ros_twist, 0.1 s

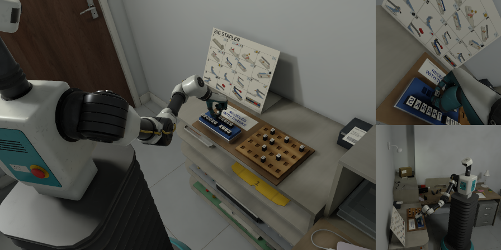R 592 -286 67, -15 -7 -99, 78 -62 -7, 6, tips 16 31 124, 16 59 126, 7 44 70, -10 41 62, -21 40 56. Base. Camera -411 -565 965, 68 30 -67, 26 -95 -15

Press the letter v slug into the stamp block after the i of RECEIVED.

twist: {linear: {x: -0.024, y: -0.018, z: -0.015}, angular: {x: 0.19, y: -0.51, z: -0.04}}
gripper: {position: 0.000}
thumb: {thumb_x: 0.000, thumb_y: 0.000, thumb_z: 0.000}
index: {index_x: 0.000, index_y: 0.000, index_z: 0.000}
middle: {middle_x: 0.000, middle_y: 0.000, middle_z: 0.000}
ring: {ring_x: 0.000, ring_y: 0.000, ring_z: 0.000}
little: {little_x: 0.000, little_y: 0.000, little_z: 0.000}
cmd_vel: {linear: {x: 0.000, y: 0.000}, angular: {z: 0.00}}
